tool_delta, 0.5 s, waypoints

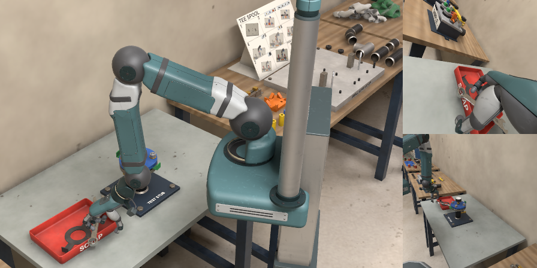R -293 1257 1366, 0 100 3, -100 0 6, 39, tips 16 9 120, 15 82 116, 6 44 74. Base. Camera 1333, 0 55 83, 100 0 0

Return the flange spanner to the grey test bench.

R421539511498480491478t501515487i502487492m500500500 B500500500
